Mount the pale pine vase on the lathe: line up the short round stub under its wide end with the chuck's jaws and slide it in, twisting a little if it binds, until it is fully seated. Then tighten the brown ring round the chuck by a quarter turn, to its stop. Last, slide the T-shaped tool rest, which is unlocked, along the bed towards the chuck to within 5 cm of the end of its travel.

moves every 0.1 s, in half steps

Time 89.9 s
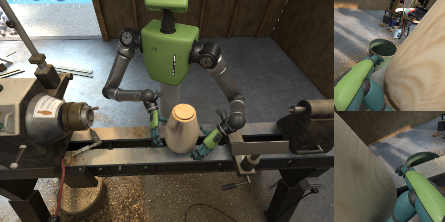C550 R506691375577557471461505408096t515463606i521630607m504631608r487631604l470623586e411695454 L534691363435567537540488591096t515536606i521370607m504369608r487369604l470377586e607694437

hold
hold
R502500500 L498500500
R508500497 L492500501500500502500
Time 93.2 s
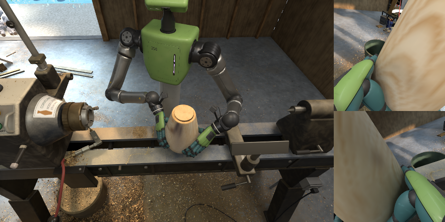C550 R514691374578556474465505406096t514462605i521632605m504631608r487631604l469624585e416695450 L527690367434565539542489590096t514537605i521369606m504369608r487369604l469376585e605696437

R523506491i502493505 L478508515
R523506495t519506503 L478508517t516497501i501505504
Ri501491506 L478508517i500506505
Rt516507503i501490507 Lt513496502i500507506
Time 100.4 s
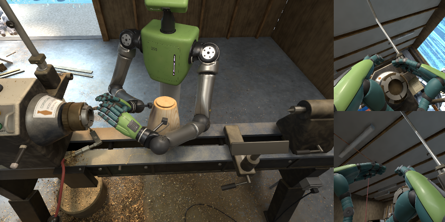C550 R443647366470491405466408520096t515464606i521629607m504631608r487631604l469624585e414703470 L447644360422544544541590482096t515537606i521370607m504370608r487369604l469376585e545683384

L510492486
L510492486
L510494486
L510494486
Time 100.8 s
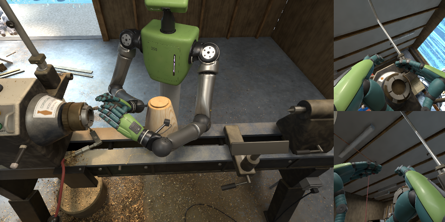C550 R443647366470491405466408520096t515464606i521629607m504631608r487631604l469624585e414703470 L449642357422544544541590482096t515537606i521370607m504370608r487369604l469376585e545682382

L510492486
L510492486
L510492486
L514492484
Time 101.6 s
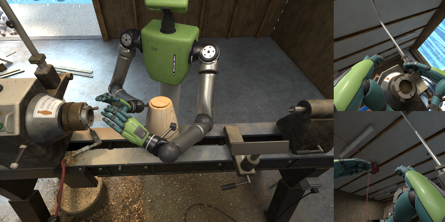C550 R443647366470491405466408520096t515464606i521629607m504631608r487631604l469624585e414703470 L455638349422544544541590482096t515537606i521370607m504370608r487369604l469376585e547677378

L527480464
L523482466
L522484469
L517490477
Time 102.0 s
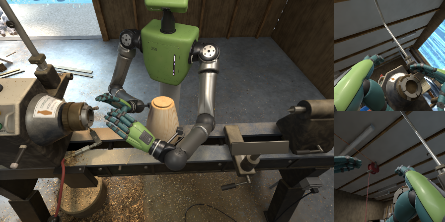C550 R443647366470491405466408520096t515464606i521629607m504631608r487631604l469624585e414703470 L461634341422544544541590482096t515537606i521370607m504370608r487369604l469376585e547672375

L508494489
hold
hold
hold
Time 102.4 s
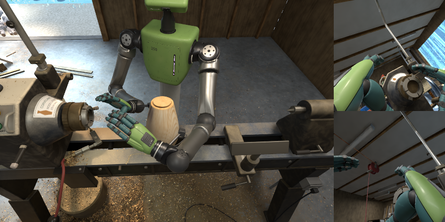C550 R443647366470491405466408520096t515464606i521629607m504631608r487631604l469624585e414703470 L462633340422544544541590482096t515537606i521370607m504370608r487369604l469376585e548671374

hold
hold
R501506508502498498500 L500498500493496495500
R504514514505494495500 L502496500486492490500
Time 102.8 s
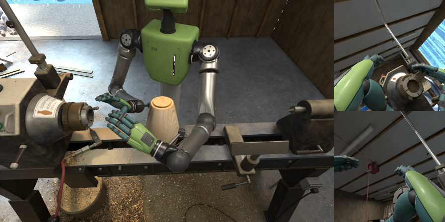C550 R443648366470491405465408519096t515464606i521629607m504631608r487631604l469624585e414703471 L462633340422546542542589481096t515537606i521370607m504370608r487369604l469376585e548671374

R507522519509490491500 L508494499482486485500
R509526523510488488500 L512496496481482481500
R510530525514486486500 L519498495483480478500e553484490
R510534525516486484500 L525502492483476478500
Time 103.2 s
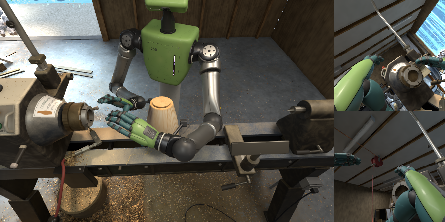C550 R445653371478501402456410508096t515464606i521629607m504631608r487631604l469624585e414704478 L464633338425562525557579476096t515537606i521370607m504370608r487369604l469376585e556668372

R512536525517486481500 L533508491487474478500
R512538525519484479500 L537512489493474477500
R513538522519484479500 L541516490497472480500
R515540520521484477500e494498531 L545522491499472482500
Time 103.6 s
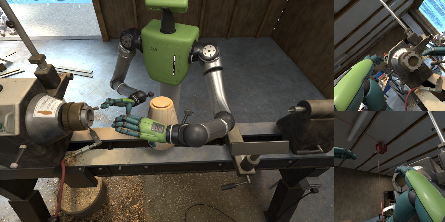C550 R447661376489515402445417493096t515464606i521629607m504631608r487631604l469624585e414705487 L471636335433573508571568482096t515537606i521370607m504370608r487369604l469376585e570666372

R517538520523484476500 L546528495506474483500
R519538517523484476500 L546530497510474482500
R523538517523484476500 L547534501512474484500
R523538517523486476500 L547538503516476486500
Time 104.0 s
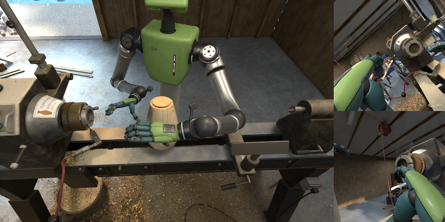C550 R453671380508533406432433471096t515464606i521629607m504631608r487631604l469624585e413705492 L483643334443582498582557503096t515537606i521370607m504370608r487369604l469376585e583666376

R524536515523486476500 L546542507520476487500
R528536514521484477500 L544544512523478489500
R530532514521484477500e493496507 L543548516525478490500
R530530512521486477500e494498501 L541550520527478490500
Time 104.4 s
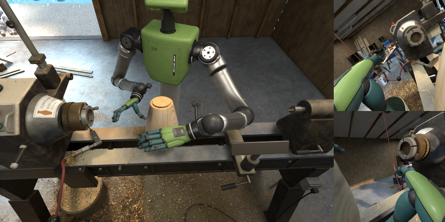C550 R459679384525545414426452453096t515464606i521630607m504631608r487631604l469624585e413705495 L493653337451587503584547527096t515537606i521370607m504370608r487369604l469376585e595666383

R530526510519488477500e498500498 L538550523527482490500
R532524510517488477500 L536550525529482490500
R531524508517486479500 L532548526531482491500
R531522506515488482500 L530548526531484493500
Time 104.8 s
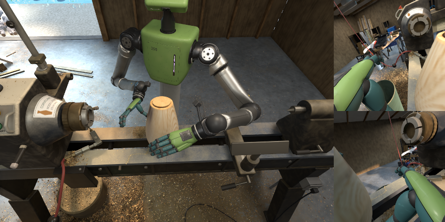C550 R467685386541550424425471441096t515464606i521630607m504631608r487631604l469624585e413705495 L501664343455588515582533547096t515537606i521370607m504370608r487369604l469376585e605666390

R531518506515488482500 L528550528531484493500
R531516504514488482500 L527546530529484494500
R531516502512490482500 L523548533531484491500
R532516499512490484500 L521548533531484493500
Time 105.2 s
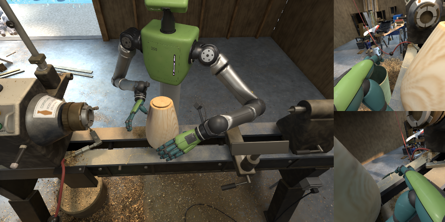C550 R473688387553551432427486433096t515464606i521630607m504631608r487631604l469624585e414706494 L507673349457586528577518562096t515537606i521370607m504370608r487369604l469376585e612665396

R534514495512490484500 L518550538531484493500
R535514493510492484500e509504478 L514548538531486493500
R535514491508494487500 L507546537527488494500
R531514487507494491500 L501538532520492497500
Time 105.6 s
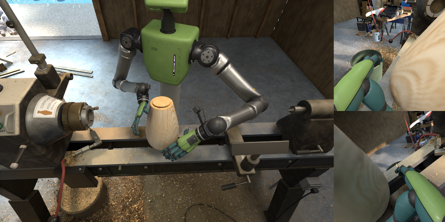C550 R482692386564549440431501427096t515464606i521630607m504631608r487631604l469624585e417707490 L510684358457579544569497573096t515537606i521370607m504370608r487369604l469376585e617664401

R524510486503496495500 L494528527512494498500
R516508487502498498500 L490518518506498499500
R511504494 L493510509
hold
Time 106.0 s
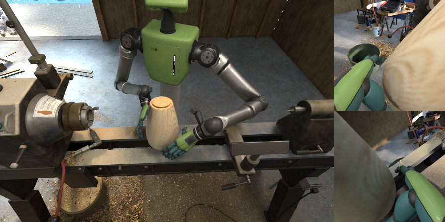C550 R486693384566548443433505426096t515464606i521630607m504631608r487631604l469624585e420708488 L509689363456576548567492574096t515537606i521370607m504370608r487369604l469376585e617665403

hold
hold
R504500497 L499500504
R509498495 L497502508
R515498492500500502500 L494502511
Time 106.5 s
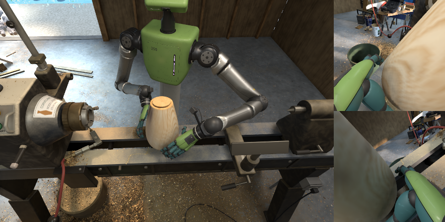C550 R487693383566548443433504426096t515464606i521630607m504631608r487631604l469624585e421708487 L509689364456576548567492574096t515537606i521370607m504370608r487369604l469376585e617665403

R517496489 L492502513500500502500
R519496489 L490502516
R519496489 L492502515
R515498492 L494502513
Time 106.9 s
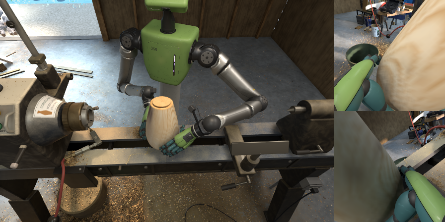C550 R491693381566549443433504426096t515464606i520630607m504631608r487631604l469624585e425709483 L507689366456576548567493574096t515537606i521370607m504370608r487369604l469376585e617666404

R513498494i501499501e508500483 L496502511
R508498497e502500488 L497502507
Ri502497502 Li502503502
Li502504503
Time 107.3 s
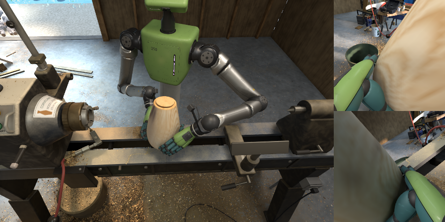C550 R493692380566549442433504426096t515464606i521631606m504631608r487631604l469624585e426710482 L506690368455576547567493574096t515537606i520368605m504370608r487369604l469376585e618666404

Ri501497502 Lt500499500
R502500500 L499500504i502505504
R506500497 L495500507
R509498495i501497503 L492502511
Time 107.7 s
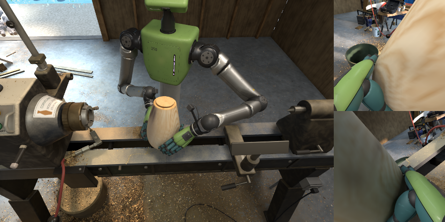C550 R493692379566549442432504426096t515463606i521632605m504631608r487631604l469624585e426710481 L505690368455576547566493575096t514536606i520368605m504370608r487369604l469376585e617666404

R513498492i501496503 L490504514i503506505
R515496490 L488504516i503507505
R516496487500498502500i502494505 L485506518502502500500t502500501i504508506
R520496485t504500501i503493505 L483506521t504500501i504509507
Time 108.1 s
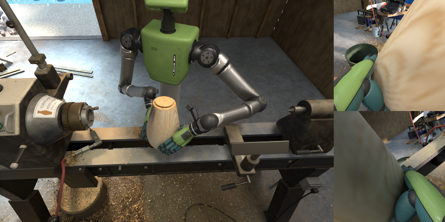C550 R493692379566548442432504426096t511464606i518633604m504631608r487631604l469624585e428710481 L505689369454575547566493575096t510536606i519367604m504370608r487369604l469376585e617667404

R522498483t506500501i505492506 L481508521t506500501i504510507
R524498482t508500501 L481508523
Ri506491507m501499500 L481510523t509500500i505511508
R524496482t510500500i506490507 L481510525i506512508
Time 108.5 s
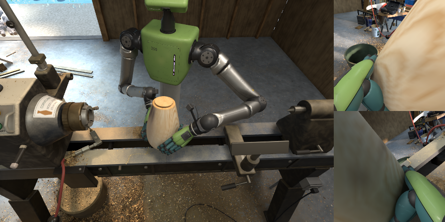C550 R494692379566547442432504426096t510464606i518633604m504631608r487631604l469624585e428710481 L504689369453574548566493575096t510536606i519367604m504369608r487369604l469376585e617667404

R524496482t511499500i507489508 Lt510500500i506513508
Lt511500501i506514509m500501501
Rt512500501i508488509 Lt512500502
Rt513500500i508488509 Lt513500502i507515510
Ri509487510 Lt514500500i507516510m499501500
Rt513500500i509486510m500499501 Li507516511
Rt508503503i505490507m500498501r500497503l501497504 Lt509496503i504512508m500502501r500503503l501503504
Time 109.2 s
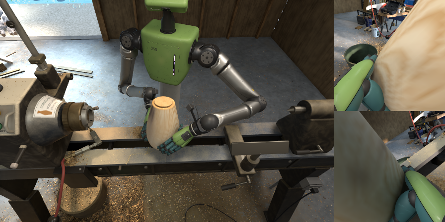C550 R493692378566547442432504426096t513463605i520633605m504631608r487631604l469624585e427710481 L504689368453574548566493575096t512537606i520367604m503370608r487369604l469376585e617667404

Rt504505504i502493505r500494505 Lt504494505i502508506r500506505
Rt503505505i502494505 Lt503494505i501507505
Rt504505504i502494505 Li502507505
R524496484i503494505 L479512525r500501501
R524494482 L479510525
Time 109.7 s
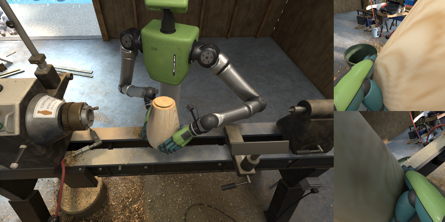C550 R494692378567547442433504426096t509464606i517633604m503631608r487625609l470621589e428710481 L504689369453574548566493575096t509535607i518366603m503370608r487375609l470379589e617667404

R524490482 L479506525
R526482482 L481498525
R526474482 L481490525
R524466484 L482482527
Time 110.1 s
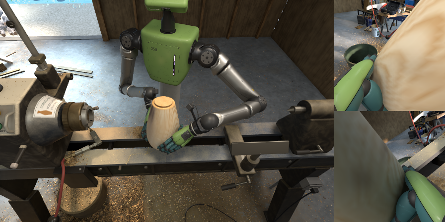C550 R494690378567546441432505427096t507465606i517634603m503631608r487625609l470621589e429710480 L504687368453574548565492575096t507534607i518366603m502369608r487374609l470379589e617667404

R523460489 L480478529
R524460486505498507500 L480478527
R524462486 L482480527
R524468486 L482486529
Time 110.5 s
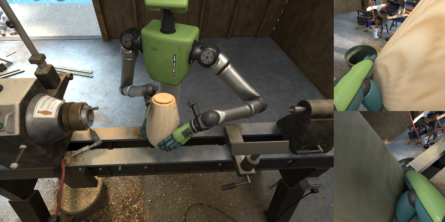C550 R494685378567546441432505427096t507465606i517634603m503631608r487625609l470621589e430710477 L504682368453573549566493575096t506534607i518366603m502369608r487374609l470379589e617665402

R524474486 L480492527495504495500
R524480486 L480498527
hold
hold
